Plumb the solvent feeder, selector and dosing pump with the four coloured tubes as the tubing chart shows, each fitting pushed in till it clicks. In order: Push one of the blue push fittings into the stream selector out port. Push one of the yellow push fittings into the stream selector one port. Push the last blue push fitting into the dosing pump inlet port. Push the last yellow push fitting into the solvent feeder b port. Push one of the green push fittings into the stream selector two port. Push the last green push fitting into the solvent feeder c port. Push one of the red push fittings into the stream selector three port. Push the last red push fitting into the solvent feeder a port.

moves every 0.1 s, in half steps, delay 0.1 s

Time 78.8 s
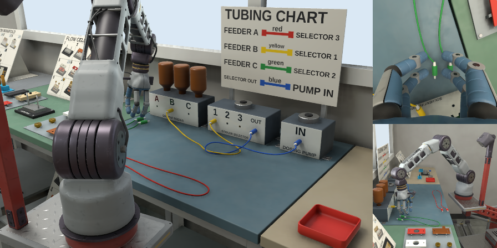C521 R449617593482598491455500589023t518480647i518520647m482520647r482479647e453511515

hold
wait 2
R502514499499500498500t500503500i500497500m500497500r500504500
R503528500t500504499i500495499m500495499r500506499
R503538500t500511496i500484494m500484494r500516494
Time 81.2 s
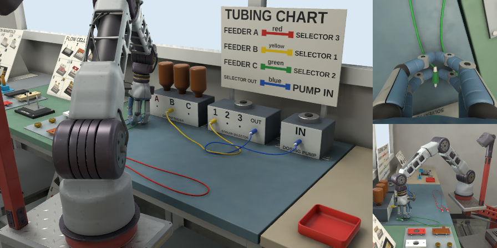C521 R450626593483598491455500589000t518496645i518505645m482512644r482489644e454515519

Rm500468481
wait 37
R500508500
R500512500
Rr500532481
R500510500
R500500500
R500488500
R500478500
R500472500
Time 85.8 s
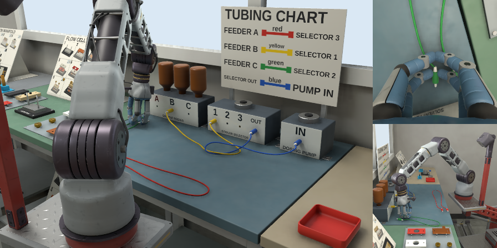C521 R450625593483598491455501589000t518496645i518505645m482512644r482489644e453514518

R500472500
R500474500
R500482500
hold
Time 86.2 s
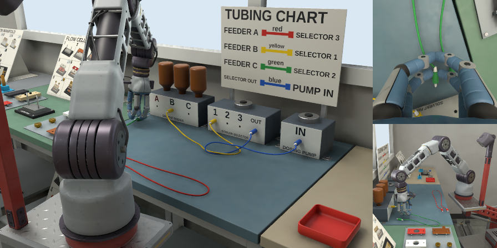C521 R450619593483598491455500589000t518496645i518505645m482512644r482489644e453512516

hold
hold
R509484492
R523466484
R547452466501496502500
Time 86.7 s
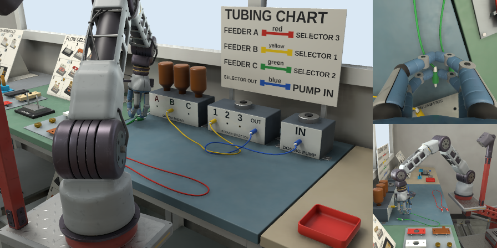C521 R451617592483598491455500589000t518496645i518505645m482512644r482489644e454510514

R566454455500494500500
R580464440500490500500
R585480436500488500500
R590492433500486500500
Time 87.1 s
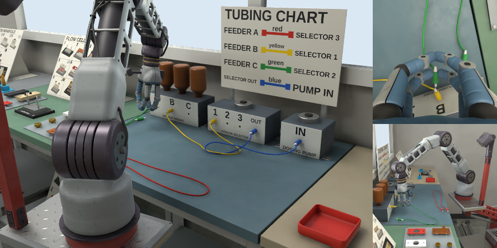C521 R465609583483598491450500587000t518496645i518505645m482512644r482489644e461502505

R590500433499484498500
R591504431497482500500
R591506431497482500500
R591506431499484498500
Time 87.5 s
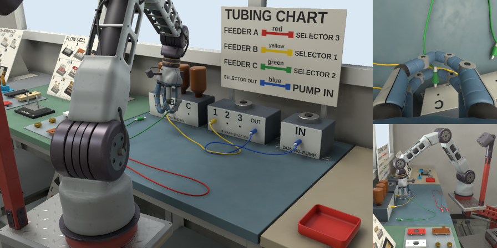C521 R483609569483598488441500581000t518496645i518505645m482512644r482489644e468499498

R590506433499484498500
R591508434499482498500
R592512438499482498500
R590516445500484500500
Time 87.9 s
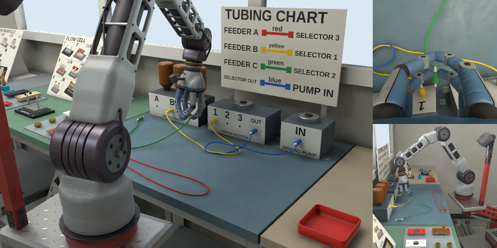C521 R502610555485598486431500573000t518496645i518505645m482512644r482489644e476497493

R587522458500486500500
R569524476499490498500
R546522493499492498500
R523514499
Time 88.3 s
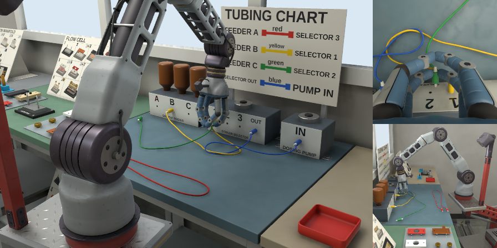C521 R517615548486598485425500567000t518496645i518505645m482512644r482489644e483500493

hold
hold
hold
R505502506502500499500
R509502511
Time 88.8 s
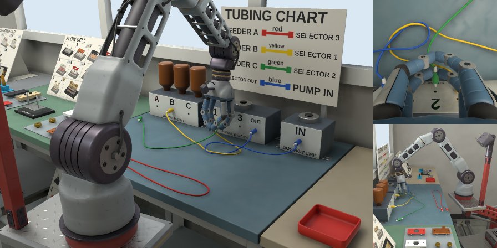C521 R519616548487598485425500566000t518496645i518505645m482512644r482489644e484501493

R512502511502500499500
R509500508
R506500508
R506500508
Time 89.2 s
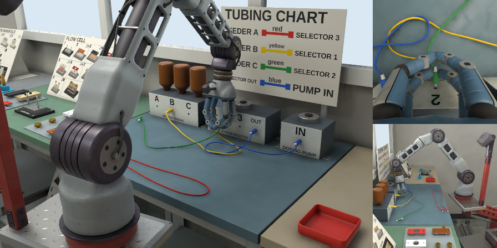C521 R521616550487598486424500566000t518496645i518505645m482512644r482489644e485502494

R508500509
R508500509
R509500511
R510500512
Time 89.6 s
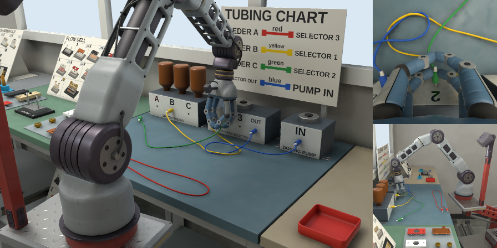C521 R522616552487598485425500566000t518496645i518505645m482511644r482489644e486503495

R512500514
R512498514
R509498511
hold
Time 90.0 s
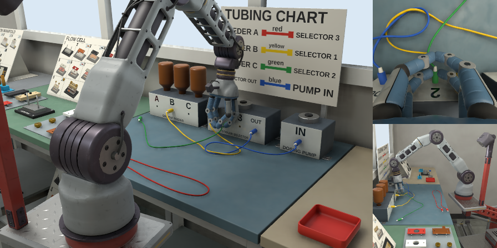C521 R524616553487598485425500566000t518496645i518505645m482511644r482489644e487504496

R501500502
R497500497
R497500497
hold
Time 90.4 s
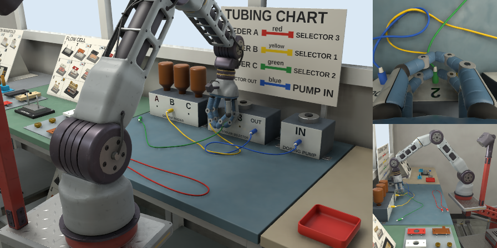C521 R523616553487598486425500566000t518496645i518505645m482511644r482489644e486503496

hold
Rt500520488i500470480m500471484r500529484
Rt500506495i500486491m500485493r500515493
Rt500490501i500507500m500502501r500498501
Rt500485501i500515501m500508502r500491502
Rt500487502m500509502r500490502
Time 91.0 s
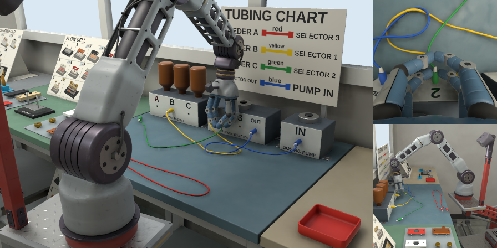C521 R523616553488598486424500566000t518491645i518507644m482513645r482487645e486503496

Ri500510502m500509502r500491502
Rm500503501r500497501
hold
R496490498
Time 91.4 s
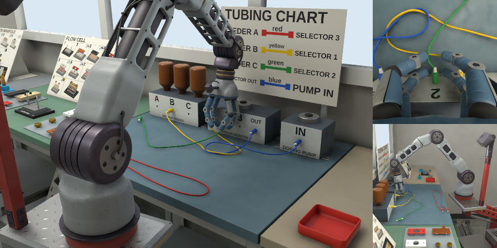C521 R523616552487598486424500566023t518480647i518519646m482521647r482479647e486503496

R489474493m500499500
R469460494500498500500
R444458505500494500500r500501500
R423466523500490500500
